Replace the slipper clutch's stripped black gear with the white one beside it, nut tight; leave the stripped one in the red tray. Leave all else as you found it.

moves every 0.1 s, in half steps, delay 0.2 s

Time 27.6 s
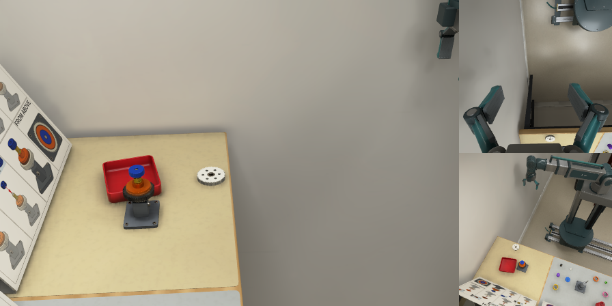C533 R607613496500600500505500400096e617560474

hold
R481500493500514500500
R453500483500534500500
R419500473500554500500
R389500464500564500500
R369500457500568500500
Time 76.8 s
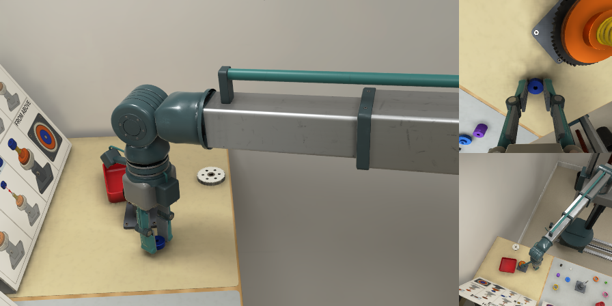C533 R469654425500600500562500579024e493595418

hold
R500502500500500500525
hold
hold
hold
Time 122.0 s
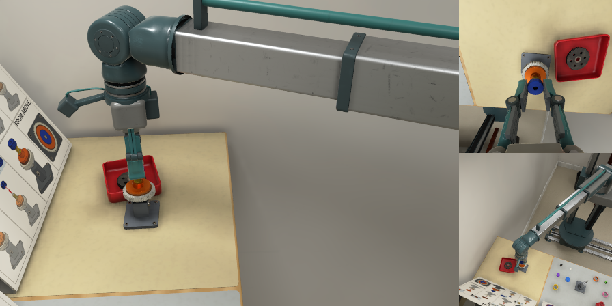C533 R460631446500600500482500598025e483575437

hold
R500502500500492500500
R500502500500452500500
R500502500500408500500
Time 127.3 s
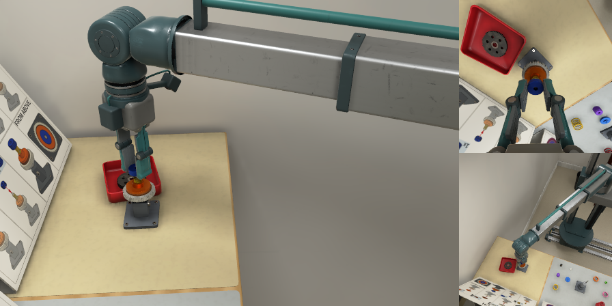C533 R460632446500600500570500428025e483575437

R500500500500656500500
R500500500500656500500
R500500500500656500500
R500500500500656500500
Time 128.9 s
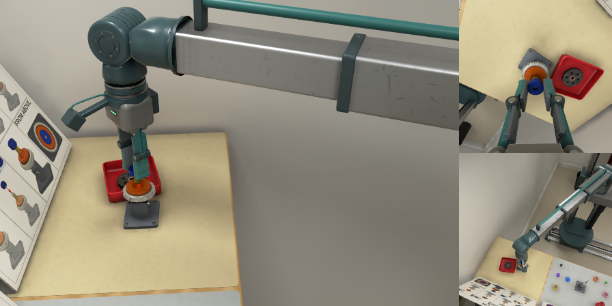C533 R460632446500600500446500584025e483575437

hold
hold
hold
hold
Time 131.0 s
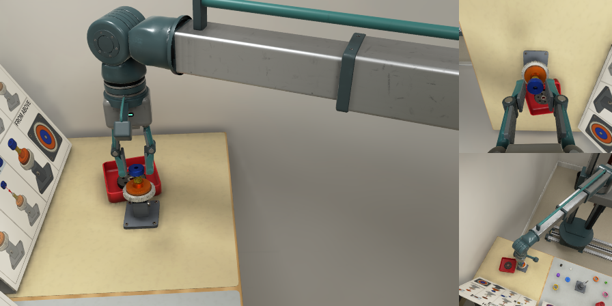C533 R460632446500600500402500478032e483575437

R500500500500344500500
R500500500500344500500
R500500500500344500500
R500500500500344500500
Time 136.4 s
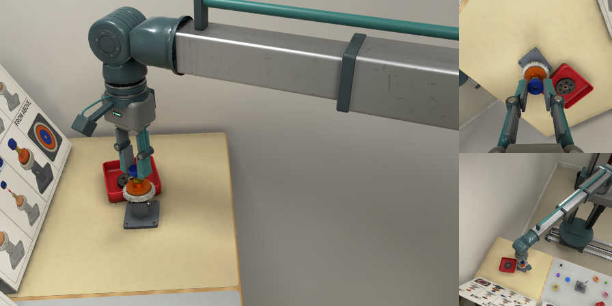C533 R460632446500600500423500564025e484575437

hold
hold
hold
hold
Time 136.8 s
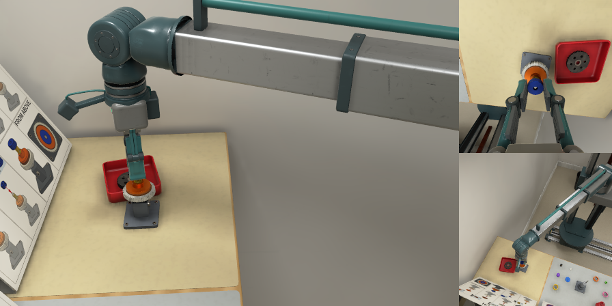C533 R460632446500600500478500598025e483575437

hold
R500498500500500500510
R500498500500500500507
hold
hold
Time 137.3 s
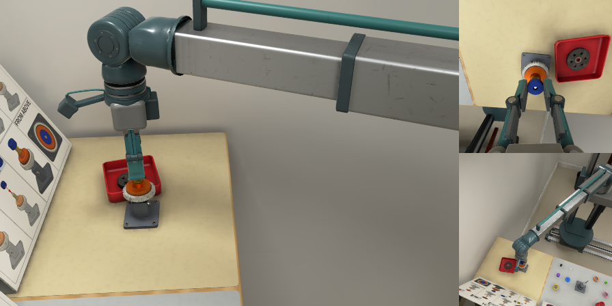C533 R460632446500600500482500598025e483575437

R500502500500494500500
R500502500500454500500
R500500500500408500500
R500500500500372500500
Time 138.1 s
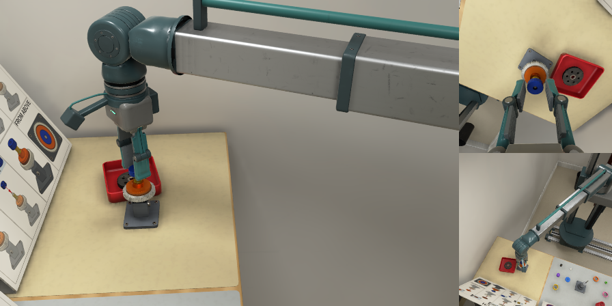C533 R460632446500600500432500574032e483575437

R500500500500344500500
R500500500500344500500
R500500500500344500500
R500500500500344500500
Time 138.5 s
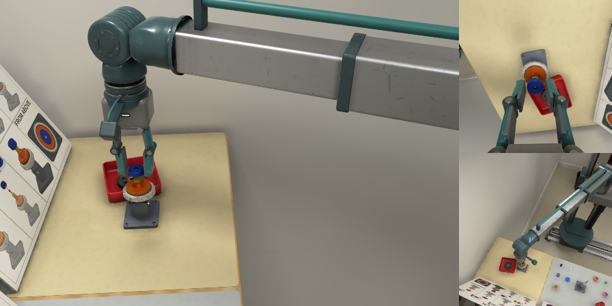C533 R460632446500600500400500499032e483575437

R500500500500344500500
R500500500500344500500
R500502500500344500500
R500502500500344500500
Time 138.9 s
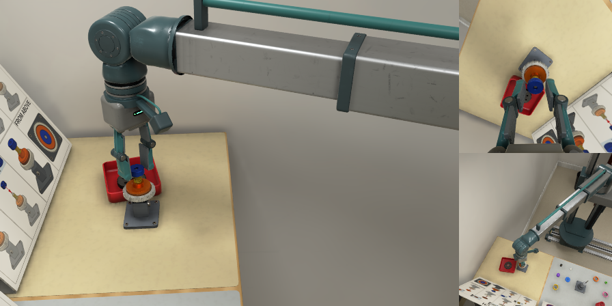C533 R460632446500600500434500425032e483575437

R500502500500344500500
R500500500500344500500
R500500500502344500500
R500500500502344500500
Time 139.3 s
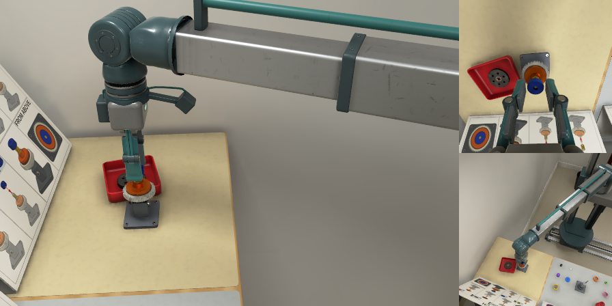C533 R460632446500600500511500401032e483575437

R500500500500344500500
R500500500500344500500
R500500500500344500500
R500500500500344500500
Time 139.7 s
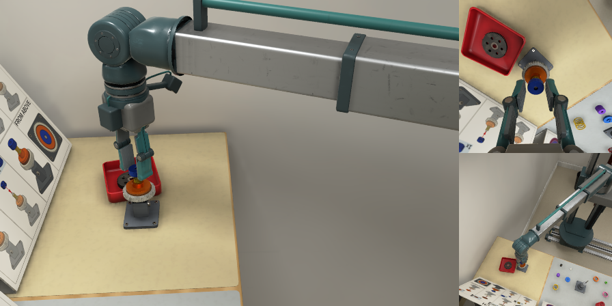C533 R460632446500600500581500442032e483575437

R500500500500344500500
R500500500500344500500
R500500500500352500500
R500500500500390500500
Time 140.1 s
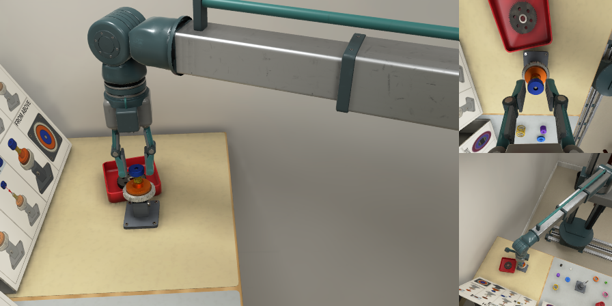C533 R460632446500600500598500521032e483575437

R500500500500436500500
hold
hold
hold
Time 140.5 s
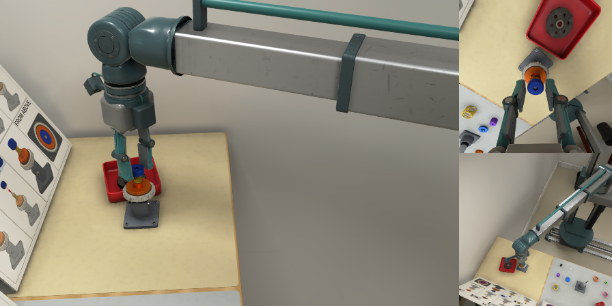C533 R460632446500600500564500577032e483576437

hold
R500500500500500500468
hold
hold
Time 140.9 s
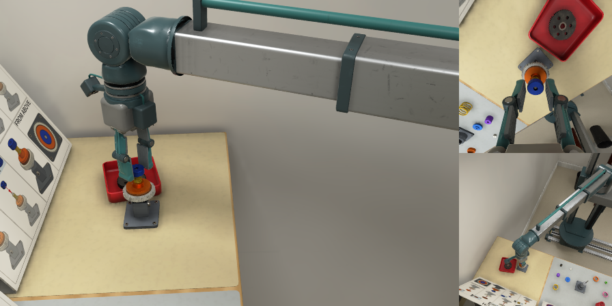C533 R460632446500600500561500579032e483576437

hold
hold
hold
R500500500500508500500
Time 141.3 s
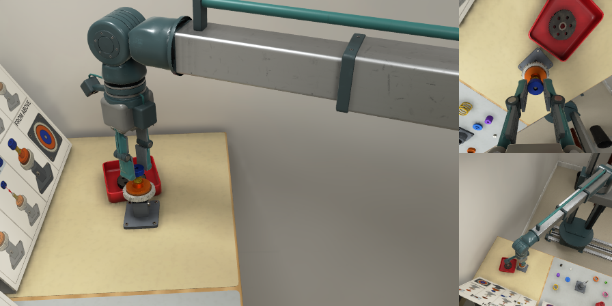C533 R460632446500600500561500579025e483576437

R500500500500546500500
R500500500500592500500
R500500500500628500500
R500500500500646500500
R500500500500652500500
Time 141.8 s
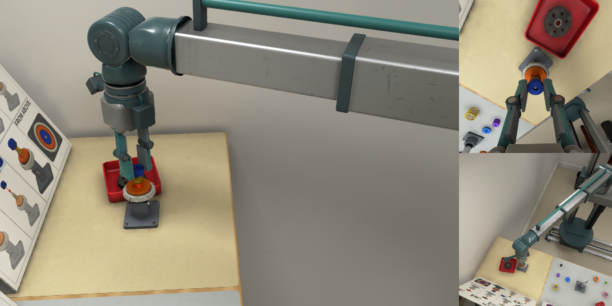C533 R460632446500600500575500566025e483576437

R500500500500656500500
R500500500500656500500
R500500500500656500500
R500500500500656500500
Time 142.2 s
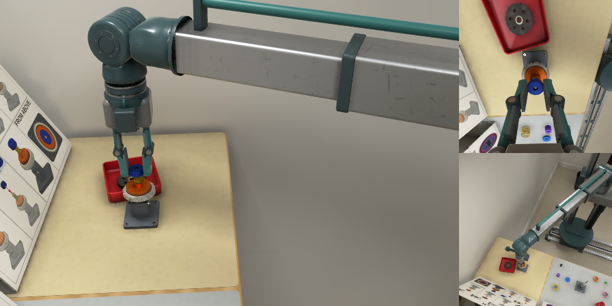C533 R460632446500600500600500493025e483576437

R500500500500656500500
R500500500500656500500
R498500500500656500500
R498500500500656500500
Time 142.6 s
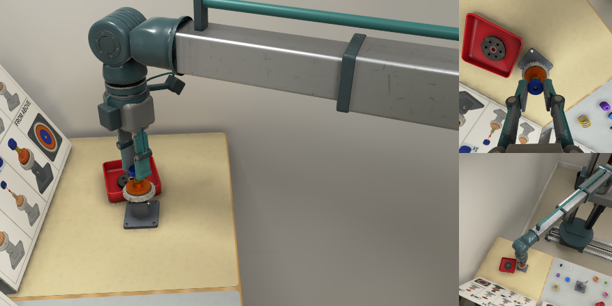C533 R460632446500600500562500421025e483576437

R498500500500656500500
R498500500500656500500
R498500500500656500500
R498500500500656500500
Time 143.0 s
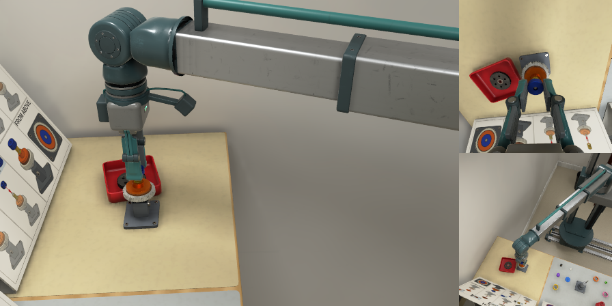C533 R460632446500600500483500401025e483576437

R498500500500656500500
R498500500500656500500
R498498502500656500500
R500498502500656500500
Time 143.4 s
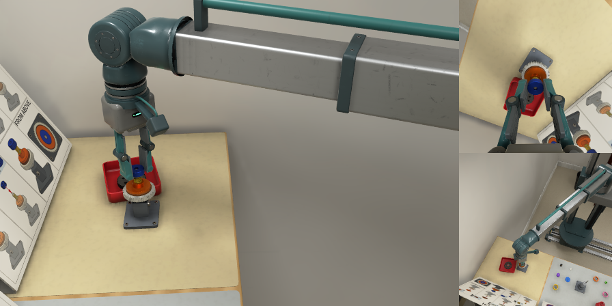C533 R460632446500600500416500446025e483576437

R500498502500658500500
R500498502500658500500
R500498502500656500500
R500498502500656500500
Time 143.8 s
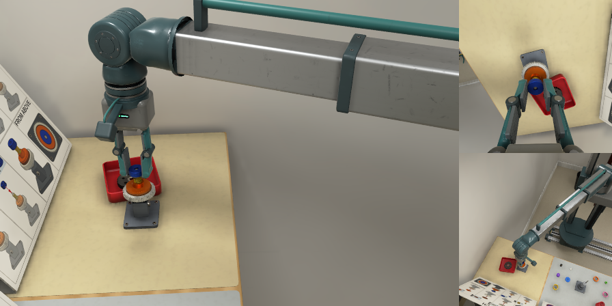C533 R460632446500600500404500527025e483576437

R500498500500648500500
R500498500500610500500
R500498500500564500500
hold
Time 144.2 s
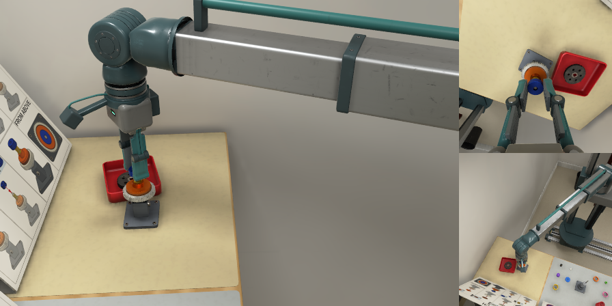C533 R460632446500600500455500589025e483576437

hold
hold
hold
R500498502500500500510
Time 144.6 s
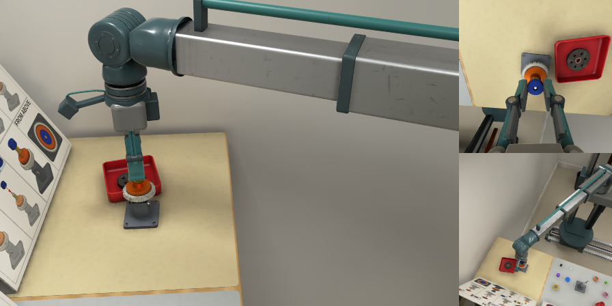C533 R460632446500600500481500598025e483576437

R500498502500500500507
hold
hold
R500502498500494498500
R500502498500454498500
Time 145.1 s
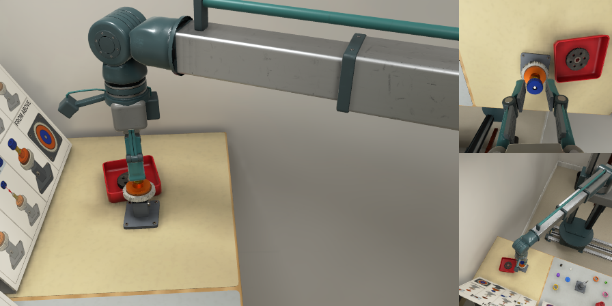C533 R460632446500600500482499598035e483575437

R500500498500408500500
R500500500500370500500
R500500500498354500500
R500500500500348500500
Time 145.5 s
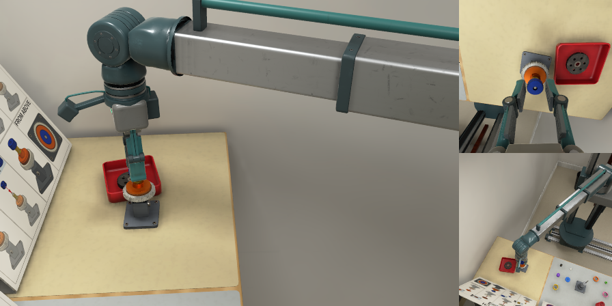C533 R460632446500600500464500593032e483576437

R500500500500346500500
R500500500500344500500
R500500500500344500500
R500500500500344500500
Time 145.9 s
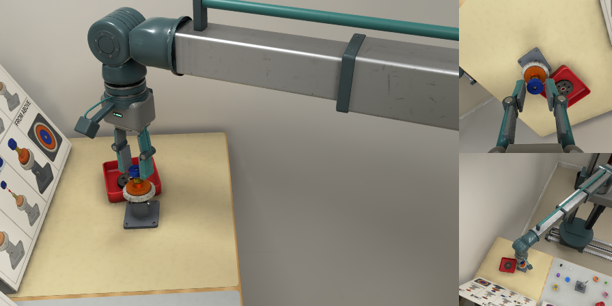C533 R460632446500600500408500540032e483576437

R500500500500344500500
R500500500500344500500
R500500500500344500500
R500500500500344500500
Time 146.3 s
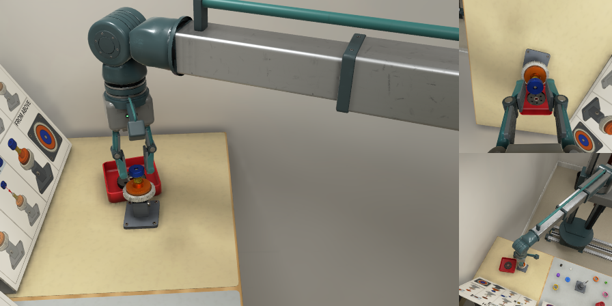C533 R460632446500600500409500459032e483576437

R500502500500344500500
R500502500500344500500
R500502500500344500500
R500500500500344500500
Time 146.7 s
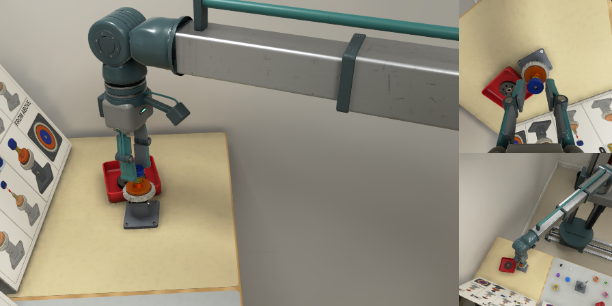C533 R460632446500600500470500405032e483576437

R500500500500344500500
R500500500500344500500
R500500500500344500500
R500500500500344500500
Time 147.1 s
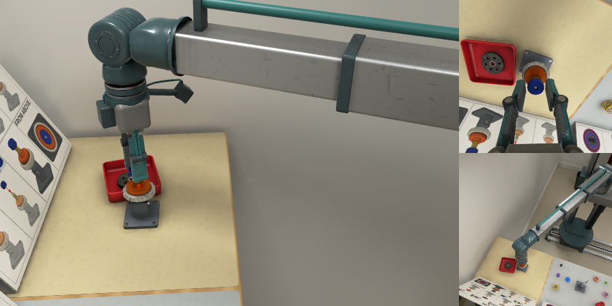C533 R460632446500600500551500414032e483576437

R500500500500344500500
R500500500500344500500
R500500500500344500500
R500500500500344502500
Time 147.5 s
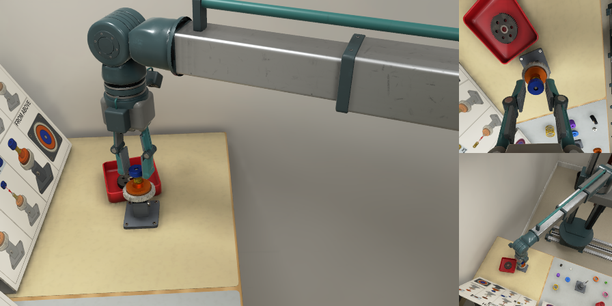C533 R460632446500600500598500480032e483576437

R500500500500352502500
R500500500500390500500
R500500500500436500500
hold
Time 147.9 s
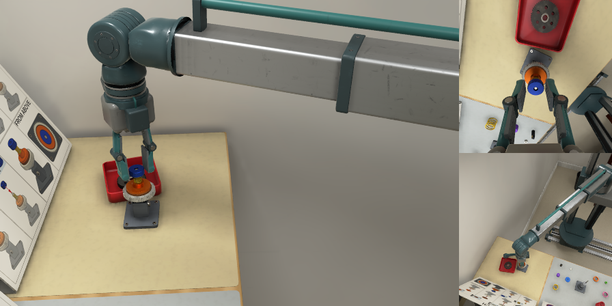C533 R460632446500600500581500559032e483576437

hold
hold
hold
R500500500500500500468
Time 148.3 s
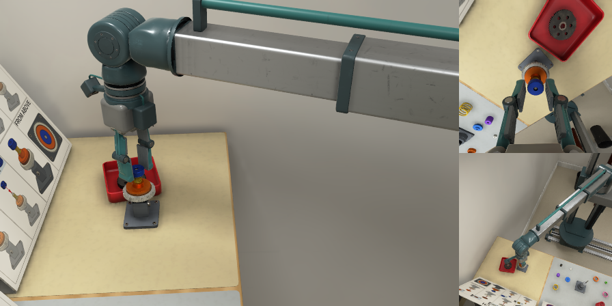C533 R460632446500600500562500579032e483576437

hold
hold
hold
hold
hold
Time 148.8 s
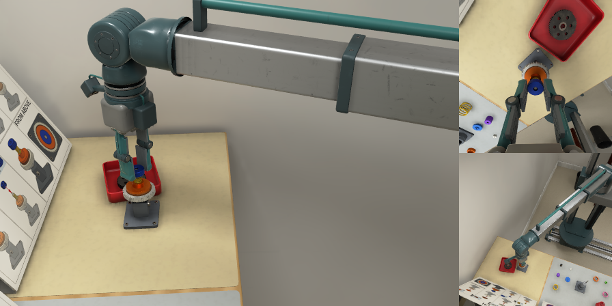C533 R460632446500600500561500579025e483576437

R500500500500508500500
R500500500500546500500
R500500500500592500500
R500500500500628500500
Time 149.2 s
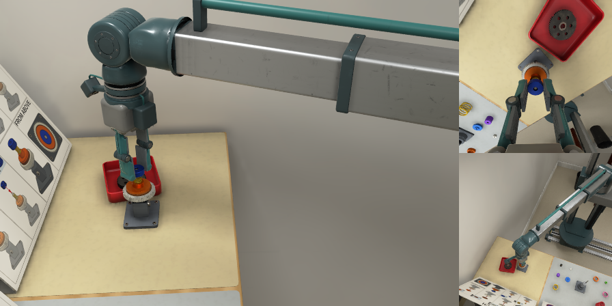C533 R460632446500600500562500579025e483576437

R500500500500646500500
R500500500500652500500
R500500500500654500500
R500500500500656500500
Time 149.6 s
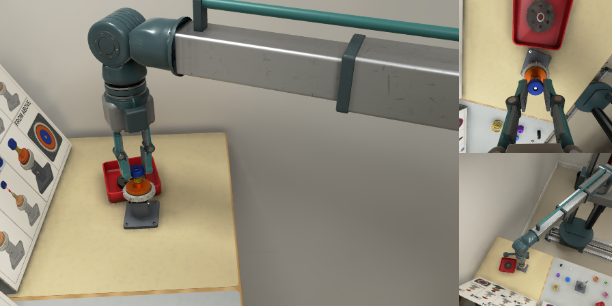C533 R460632446500600500594500534025e483576437

R500500500500656500500
R500500500500656500500
R500500500500656500500
R498500500500656500500
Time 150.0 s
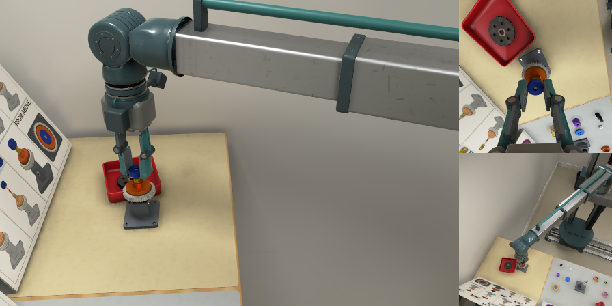C533 R460632446500600500589500453025e483576437

R498500500500656500500
R498500500500656500500
R498500500500656500500
R498500500500656500500
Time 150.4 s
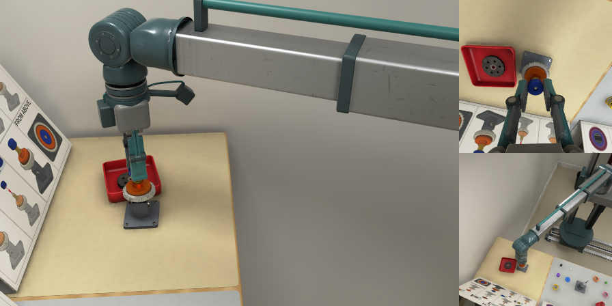C533 R460632446500600500525500403025e483576437

R498500500500656500500
R498500500500656500500
R498500500500656500500
R498498502500656500500
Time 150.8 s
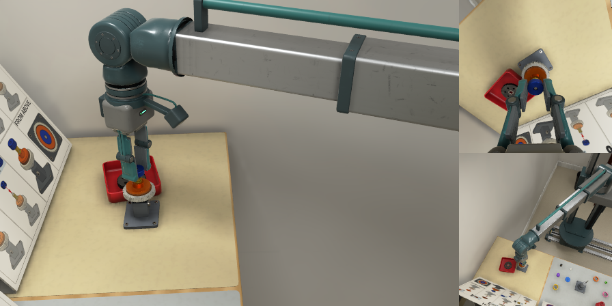C533 R460632446500600500445500417025e483576437

R498498502500656500500
R498498502500656500500
R500498502500656500500
R500498502500656500500
